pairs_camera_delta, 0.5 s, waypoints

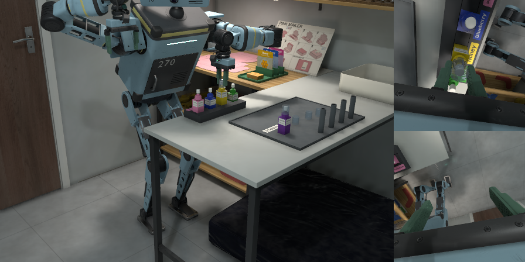R -301 -337 1785, 0 92 39, -80 23 -55, 110. L 118 -226 2031, 0 91 41, -67 -31 67, 29. Base. Camera 736, 0 -92 -40

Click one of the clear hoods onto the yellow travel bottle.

R: position x=+0 y=+0 z=+0 | L: position x=+0 y=+13 z=+6 rotation rx=-1.2 ry=+0.1 rz=+0.0 grip=-8 | base forward=+0 left=+0 turn_left=+0.0
